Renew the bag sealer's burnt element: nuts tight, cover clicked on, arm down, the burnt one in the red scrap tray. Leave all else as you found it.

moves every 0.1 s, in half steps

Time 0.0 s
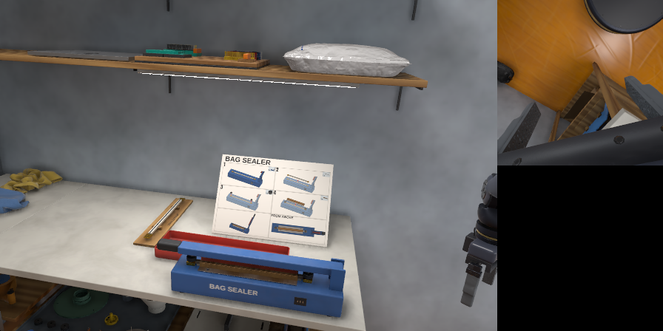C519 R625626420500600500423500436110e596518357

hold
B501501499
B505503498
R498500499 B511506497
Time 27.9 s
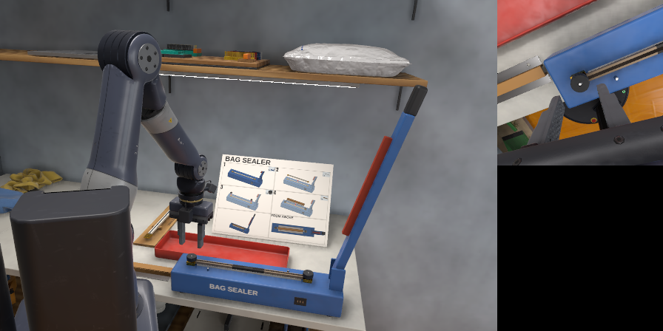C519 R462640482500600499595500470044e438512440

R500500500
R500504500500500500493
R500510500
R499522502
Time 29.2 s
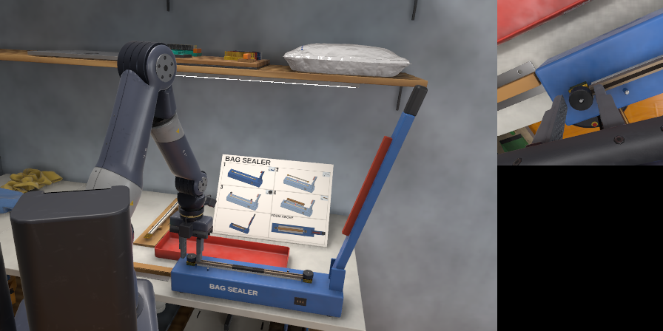C519 R462651482500600499595500470037e443517450

R500500500500500500463
hold
hold
hold
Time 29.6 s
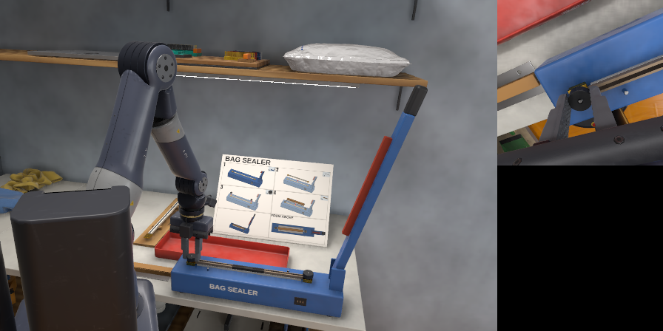C519 R462651482500600499595500470026e443517450

hold
hold
R500498500500474500500
R500498500500428500500
R500498500500398500500
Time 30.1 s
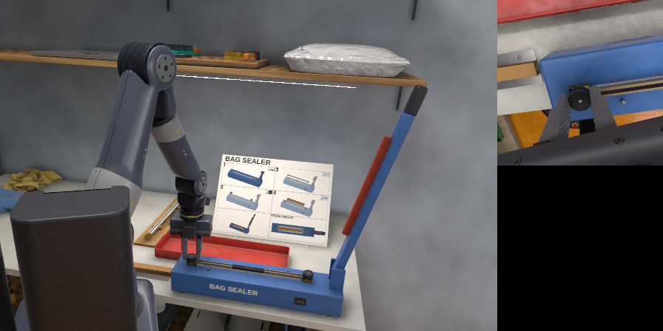C519 R462651482500600499600500505026e443517450

R500498500500388500500
R500498500499386502500
R500498500499388502500
R500498500499388502500
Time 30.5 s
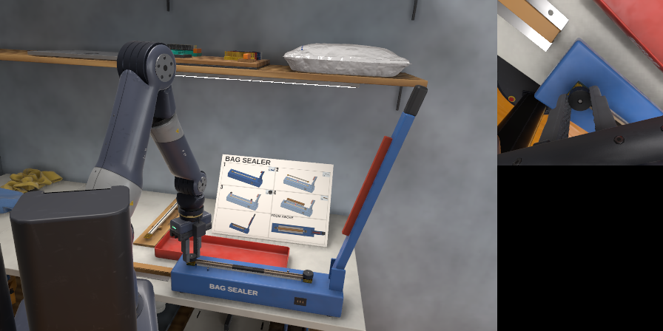C519 R462651482501600500562500579026e443517450

R500498500499388502500
R500498500499388502500
R500498500499388502500
R500498500499388502500
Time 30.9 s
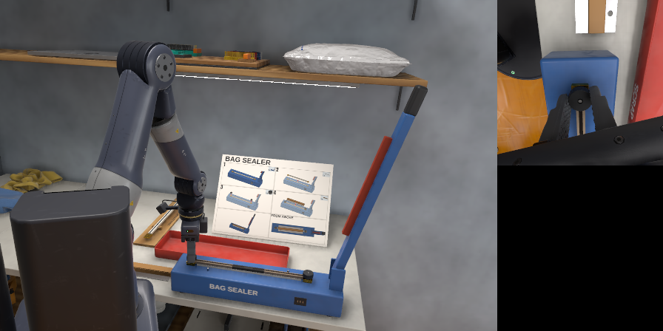C519 R462651482501600500481500598026e443517450

R500498500499386502500
R499498502497388501500
R499498502497390501500
R499498502499388502500
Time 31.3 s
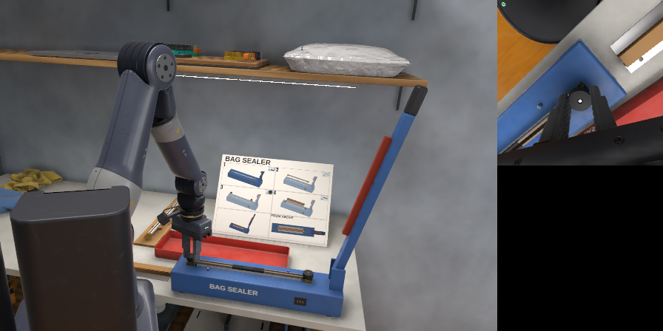C519 R462651482500600499413501550026e443517450

R499498502500388500500
R499498502500388500500
R499498502499388502500
R499498502499386502500
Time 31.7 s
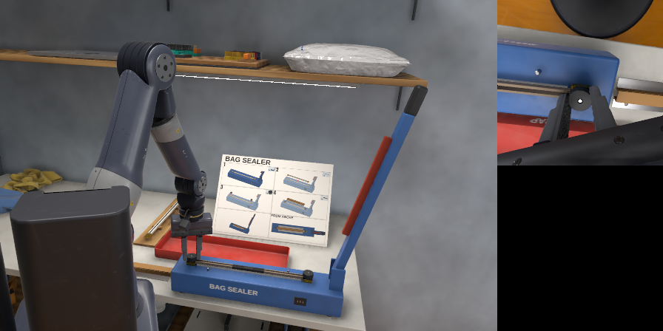C519 R462651482501600499405501467026e443517450

R499498502499388502500
R499498502501388503500
R499498502499388502500
R499498502499388502500
